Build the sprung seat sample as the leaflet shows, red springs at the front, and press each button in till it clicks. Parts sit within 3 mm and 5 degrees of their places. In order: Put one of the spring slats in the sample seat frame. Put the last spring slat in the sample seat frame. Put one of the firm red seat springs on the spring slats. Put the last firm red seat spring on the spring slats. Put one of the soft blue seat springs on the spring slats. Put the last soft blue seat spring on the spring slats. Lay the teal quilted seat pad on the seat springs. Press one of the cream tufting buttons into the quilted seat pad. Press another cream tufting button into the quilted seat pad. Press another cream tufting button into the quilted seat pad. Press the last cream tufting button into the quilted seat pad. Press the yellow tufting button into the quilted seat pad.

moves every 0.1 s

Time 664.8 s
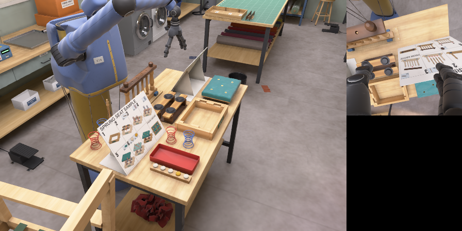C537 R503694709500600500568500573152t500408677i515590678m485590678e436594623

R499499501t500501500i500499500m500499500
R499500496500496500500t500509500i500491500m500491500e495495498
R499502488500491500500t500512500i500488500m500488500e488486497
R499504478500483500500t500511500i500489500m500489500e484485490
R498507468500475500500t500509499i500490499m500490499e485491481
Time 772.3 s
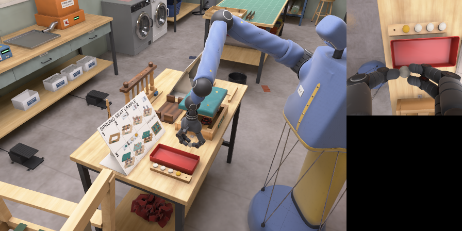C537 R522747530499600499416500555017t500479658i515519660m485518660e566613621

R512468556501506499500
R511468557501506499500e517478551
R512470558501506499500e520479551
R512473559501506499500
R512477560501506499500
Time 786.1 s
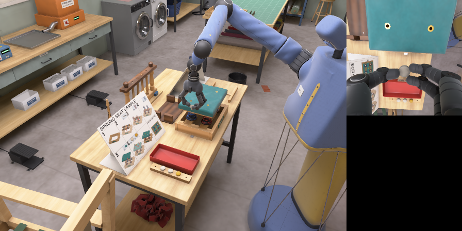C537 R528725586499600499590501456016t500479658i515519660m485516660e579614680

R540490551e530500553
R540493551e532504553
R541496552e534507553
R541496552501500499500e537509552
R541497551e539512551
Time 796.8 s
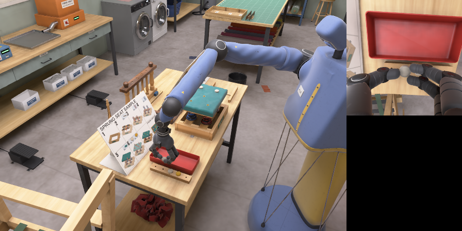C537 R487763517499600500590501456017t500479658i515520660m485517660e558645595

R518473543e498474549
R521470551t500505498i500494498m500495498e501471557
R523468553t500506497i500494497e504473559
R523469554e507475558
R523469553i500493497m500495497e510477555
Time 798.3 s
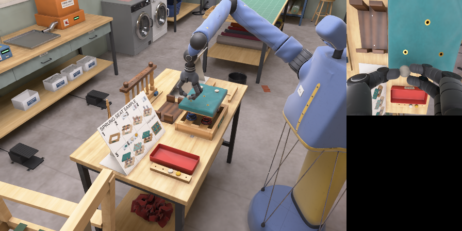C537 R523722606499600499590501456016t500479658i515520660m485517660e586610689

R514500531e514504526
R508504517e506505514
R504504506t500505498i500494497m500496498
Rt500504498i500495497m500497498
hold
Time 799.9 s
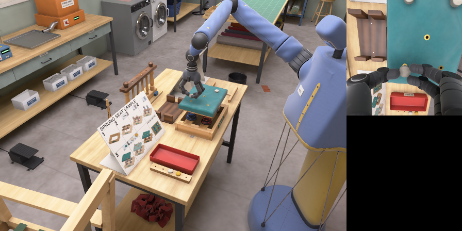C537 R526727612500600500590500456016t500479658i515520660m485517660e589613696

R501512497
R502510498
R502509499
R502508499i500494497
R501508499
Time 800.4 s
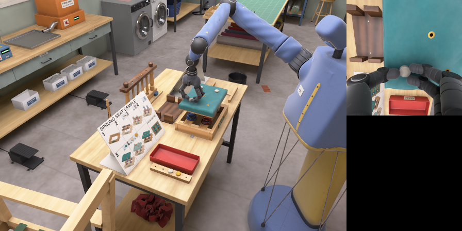C537 R526733612500600500590500456016t500479658i515520660m485517660e587616696

R501508499
R501509499t500505498
Rt500506498m500497499e498504500
Rt500508497i500494499m500495498
R501506499t500507498m500496498
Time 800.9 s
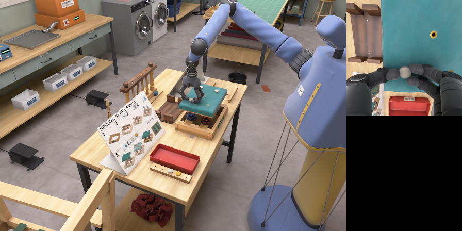C537 R526735612500600500590500456015t500480656i515520658m485515658e587617696

hold
hold
R502506499
R502507499
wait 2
R502504499
R502500499
R502497499
R502495499
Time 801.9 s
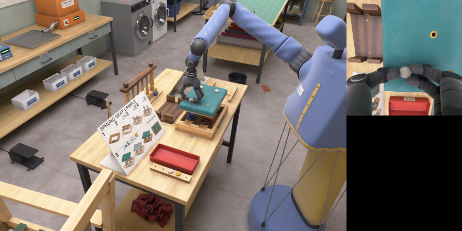C537 R526734612500600500590500456015t500480657i515520659m485516659e587617696

R502495498
Rt500505498i500494498
Ri500493497m500495497
hold
hold
R501498500
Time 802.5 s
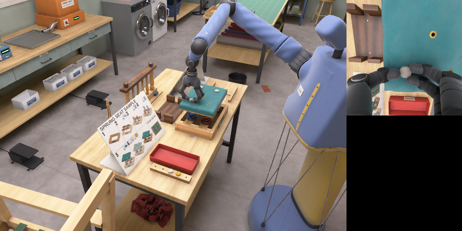C537 R526734611500600500590500456015t500480658i515520660m485516660e587617696

R501499501
R501501500
R501502499t500504498i500495498m500496498
Rt500501500i500498500m500499500
Rt500499500i500501500m500501500
Rt500498500i500503500m500503500
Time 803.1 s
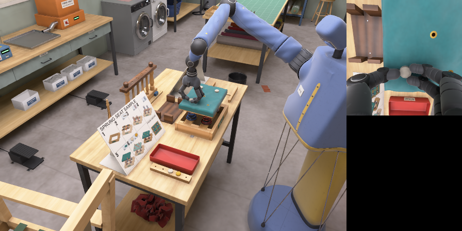C537 R526734612500600500590500456017t500479657i515521660m485517660e587617696

Rt500496500i500504500m500504500
Ri500504500m500504500
hold
Ri500503501m500503501
R502498499i500503501m500503501
R501489497
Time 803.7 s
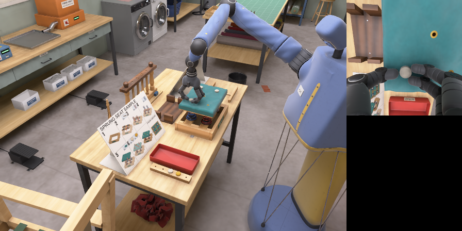C537 R526734612500600500590500456024t500476657i515525659m485520659e587617696

R499481492i500502501
R494485475i500498500m500502500e491492479
R489495457t500500501e480495463
R484501442e473500452
R482504436t500499501e471504446
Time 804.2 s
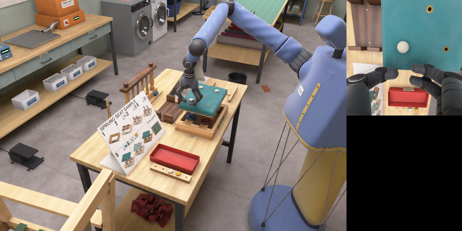C537 R521730595501600500590500456025t500476658i515524660m485523660e580614680

R482506435e473506444
R483508435e475509443
R483510436e477513442
R483514437e479516442
R483520437e481520442
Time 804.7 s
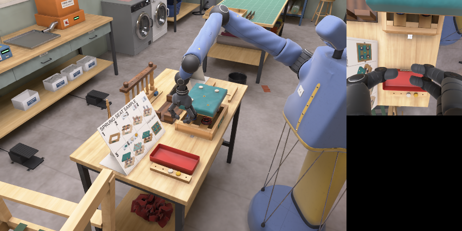C537 R511735563501600501590499456026t500475658i515524660m485523660e566618647

R483523438e483523441
R484527440e485527441
R484530442e488530441
R484532443e491533440
R484531444e495534441
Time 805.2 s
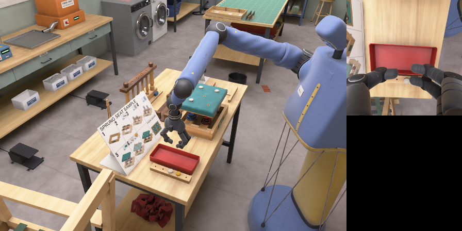C537 R500752526502600501590499456026t500475658i515524660m485523660e559632612

R485529448e499532442
R488526455
R492521471
R496517487
R499509497
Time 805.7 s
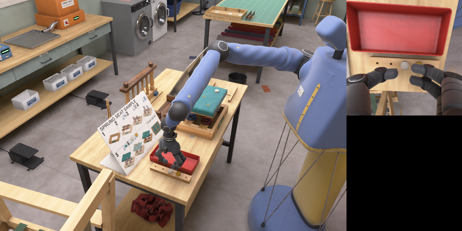C537 R494765507501600501590499456026t500475658i515524660m485523660e559645589

R500502500
hold
hold
R501508499
R501518499
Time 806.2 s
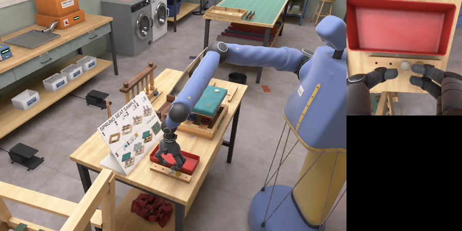C537 R494768506500600500590500456026t500475658i515524660m485523660e559647589

R501521499
R501518499
R501514499
R502510500
R502505500
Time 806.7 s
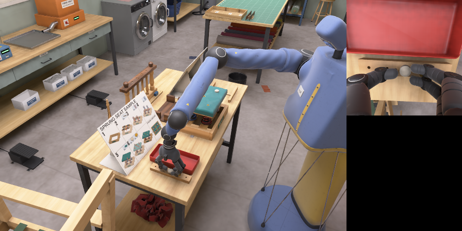C537 R494776506500600500590500456026t500475658i515523659m485523660e558653588

Rt500505500i500497501m500495500
hold
hold
Rt500503500i500498502m500495500
Rt500498500i500497502m500495500
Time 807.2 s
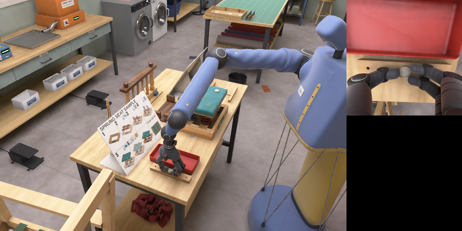C537 R494777506501600500590499456018t500479659i515521658m485519660e558653588

hold
Rt500500499i500501501m500499500
Rt500505498i500499499m500498498
Rt500508497i500497499m500496498
Rt500508497i500495499m500495497
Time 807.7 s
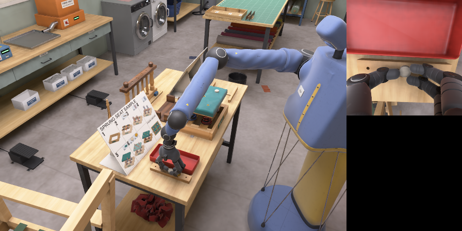C537 R494777506501600500590499456017t500480658i515521658m485516660e558654588

hold
hold
R501495499
R501486500
R502479501t500505497m500495498
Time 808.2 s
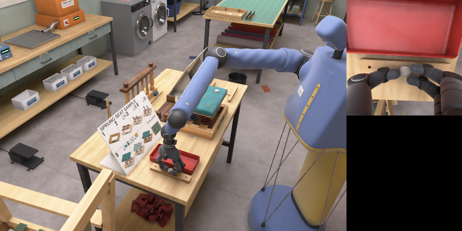C537 R494775506501600500590499456016t500480658i515521660m485516660e558652589

R504476504t500504498i500495498m500496498
R507476509m500497499
R511476517e500481521
R518476529e499477536
R524472540e499474549
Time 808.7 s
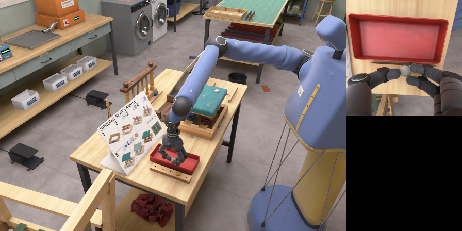C537 R499762514499600500590501456016t500480658i515521660m485516660e558640601

R528470546e501474556
R530469549i500494497m500496498e504475558
R531469550t500505497i500493497e507476557
R531469549t500506497e510477555
R530469549i500492496m500495498e513479554
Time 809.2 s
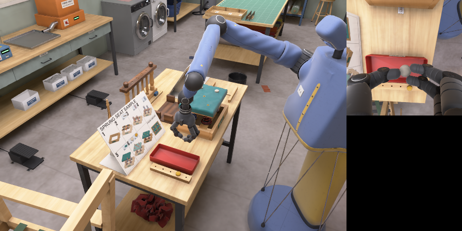C537 R515746541499600500590501456016t500480658i515521660m485515660e562624634

R530469549t500507497e516479553
R531468549
R531468549
R531471551
R531474551e526486552
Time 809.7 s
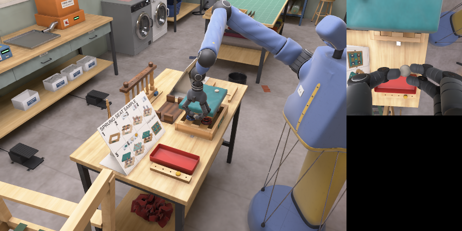C537 R532729569499600500590501456015t500480659i515521660m485515660e574613665

R532479552e528489553
R533484553e529492551
R530489549e533484543
R526494542e531486535
R519499528e519497526
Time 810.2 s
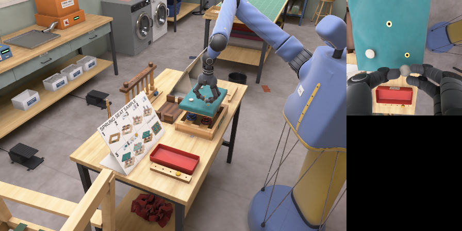C537 R548722596499600499590501456015t500480659i515521660m485515660e591605691

R511504516e507505516
R504504506t500506497m500497499e501504507
Rt500505498i500494497
hold
hold
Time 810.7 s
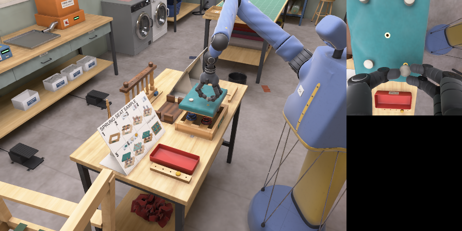C537 R551724600500600500590500456015t500480659i515521660m485515660e593606695

hold
hold
R501506498
R501513496
R501514496
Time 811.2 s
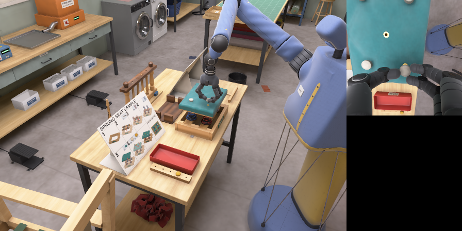C537 R551727600500600500590500456015t500480659i515521660m485515660e592608694

R501511498
R502509500
R502509500
R502509499
R501508499
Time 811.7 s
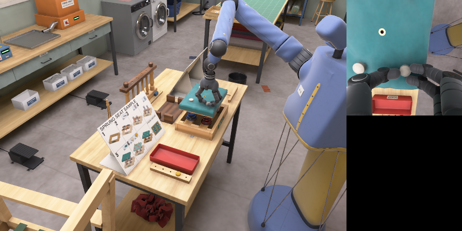C537 R551733600500600500590500456015t500480659i515521660m485515660e589611694

R501507499
R501509498t500505497i500492496e497505501
R501509499t500507497i500494499m500496498e498504501
R501508499500500500500m500495498
hold
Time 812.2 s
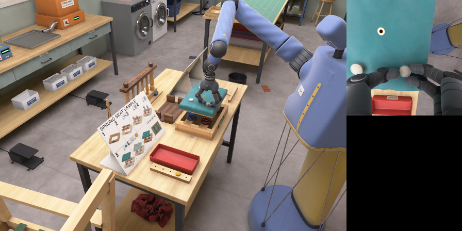C537 R551734599500600500590500456016t500480657i515522659m485515659e589611694

hold
R502501499i500494499m500497499
R502498499
R502495499
R502493499
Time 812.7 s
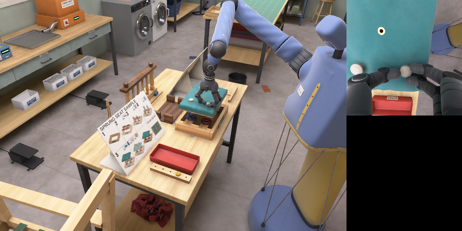C537 R550734600500600500590500456014t500481658i515522660m485514659e589612694

hold
Rt500506497i500492497
hold
hold
R500498498
R500499498
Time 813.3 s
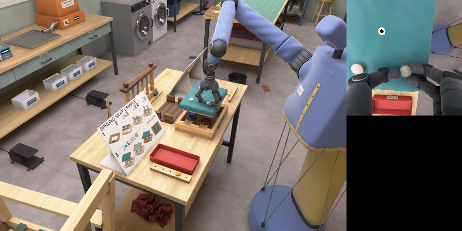C537 R550733599500600500590500456014t500481658i515522660m485514659e589611694

R501501498
R501502498t500505498i500494498
Rt500502499i500498499m500499499
Rt500499500i500501500m500501500
Rt500498500i500502500m500502500
Rt500496500i500503500m500504500
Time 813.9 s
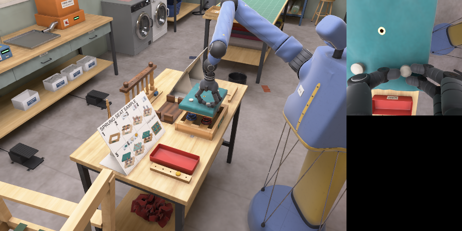C537 R550734599500600500590500456016t500480658i515523660m485515660e589612694

Rt500495500i500504500m500505500
Ri500504500
Rt500498500
Ri500503500
hold
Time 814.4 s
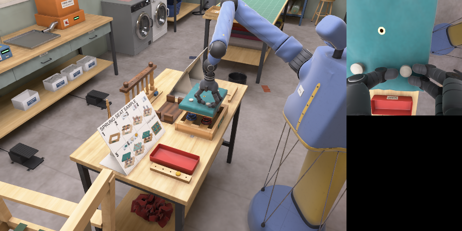C537 R550734599500600500590500456026t500475658i515528660m485519660e589612694

R501497499
R501489497i500500501
R499481493i500498500m500503500
R491485477i500495500m500504500e493491480
R483495460t500500501e480495462
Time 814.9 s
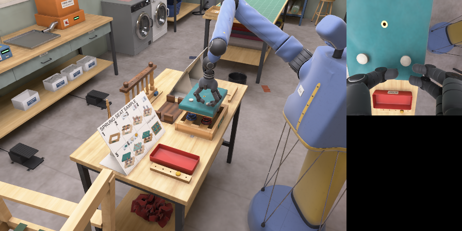C537 R547729593500600500590500456026t500475658i515526660m485522660e588609690

R476502446e472500450
R473504440e471504445
R473507439e473507443
R474508440e475510443
R474511440e477513442
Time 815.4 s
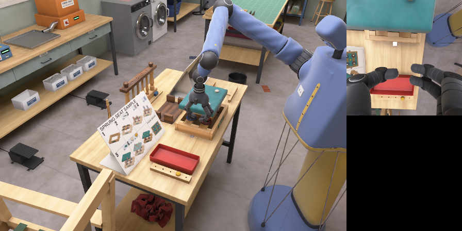C537 R532733560501600501590499456026t500475659i515524660m485523660e573610658

R474515441e479516442
R475520442e480521442
R475524442e482525442
R475528444e485528442
R476531446e487531443
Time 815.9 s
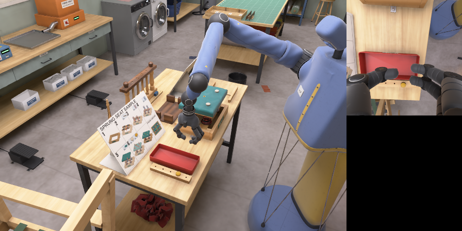C537 R517746529501600501590499456026t500475659i515524660m485523660e563621624

R476532447e490533442
R477532448e494533441
R479530452
R482526458
R488522473
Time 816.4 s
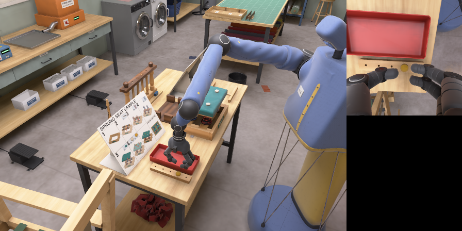C537 R505763503501600501590499456026t500475659i515524660m485523660e560637593

R494517488
R498509497
hold
hold
hold
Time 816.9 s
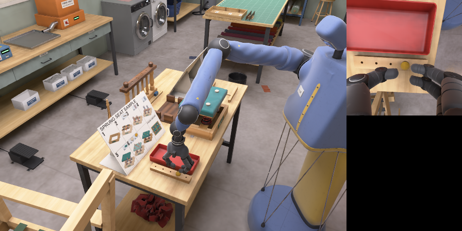C537 R504767501500600500590500456026t500475659i515524660m485523660e560642589

hold
R501508499
R502517499
R502521499
R502519499
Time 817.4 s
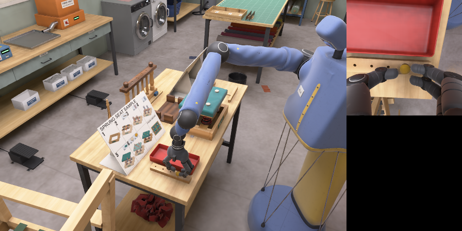C537 R504774501500600500590500456026t500475659i515524660m485523660e559646588

R502514499
R501510500
R501505500
Rt500499500
Rm500500501
Rt500504501i500496501m500496501
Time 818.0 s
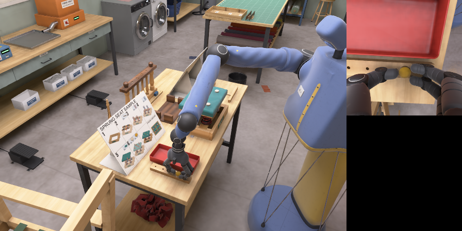C537 R504778501500600500590500456025t500475658i515523659m485523659e559649588

Rt500504501
Ri500496501m500496501
Rt500499500i500500501m500495500
Rm500495500
Rm500495500
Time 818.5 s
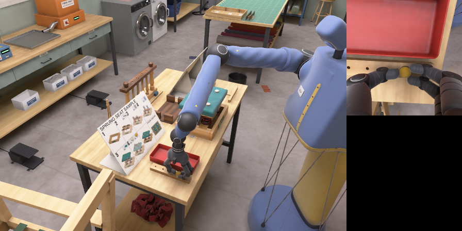C537 R504777501500600500590500456019t500478658i515521660m485517660e559649588

Ri500501500m500496500
Rt500502500i500498500m500500499
Rt500505498i500496499m500499499
Rt500507497i500494498m500497498
hold
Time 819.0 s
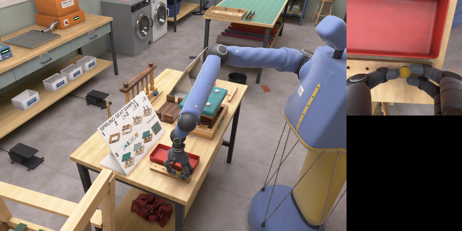C537 R504778501500600500590500456016t500479657i515520659m485516659e559649588

Rt500506498m500495499
Rm500496499
Ri500494499
Rt500506498m500496499
R501496500
R501488500
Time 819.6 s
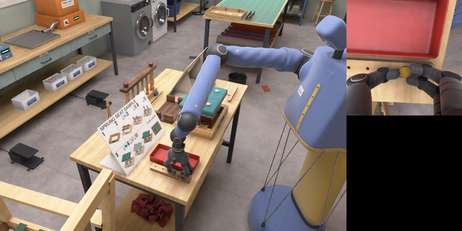C537 R504777501500600500590500456015t500480658i515520660m485515659e559649588

R501480501t500507497i500493497m500495498e503488500
R503476503
R505474508
R506474515
R510472527
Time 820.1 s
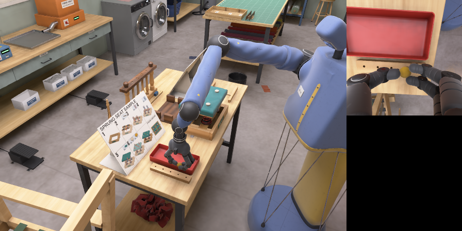C537 R506764506499600500590501456015t500480658i515520660m485515659e560639594

R514468540
R517464550e502470552
R520462553e506468555
R520461554e509470555
R519461554e511473554
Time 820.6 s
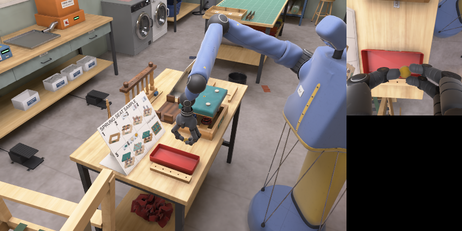C537 R516744534499600499590501456015t500480658i515520660m485515659e562622624

R519463554e514475554
R520466556e517477554
R521469558e519480555
R522473559e521484556
R522478560e523488557
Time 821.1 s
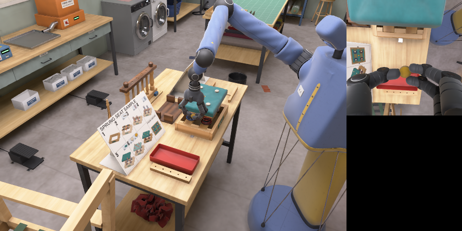C537 R527728566499600499590501456015t500480658i515520660m485515659e573609657

R523482562e524492556
R523486563e526495558
R523491564e528499558
R523494564e530503557
R523495564e533506556
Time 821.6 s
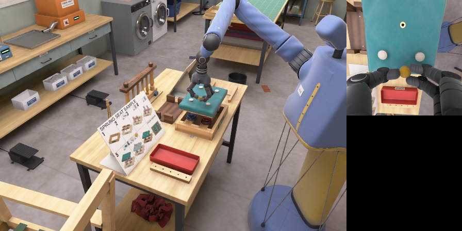C537 R539723601499600499590501456015t500480658i515520660m485515659e590606690

R522496561e533508552
R520497555e532508546
R516500543
R510504527
R506505513
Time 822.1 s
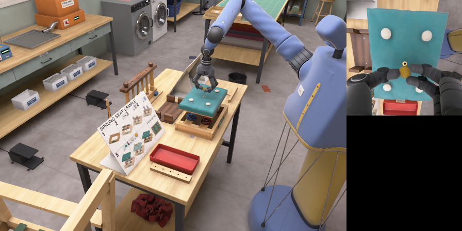C537 R548723625499600499590500456015t500480658i515520660m485515659e606610713

hold
R501499500
hold
hold
hold
